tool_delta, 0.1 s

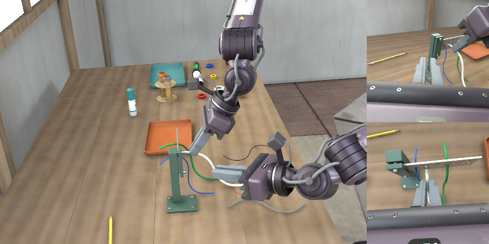R -8 554 963, -54 84 -1, -2 0 100, 5. L 44 535 825, -84 17 51, 52 0 85, 7. Camera 674, -3 44 90, 100 6 0

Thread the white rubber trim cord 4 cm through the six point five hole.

R504499501500500500496 L500500500500500500501
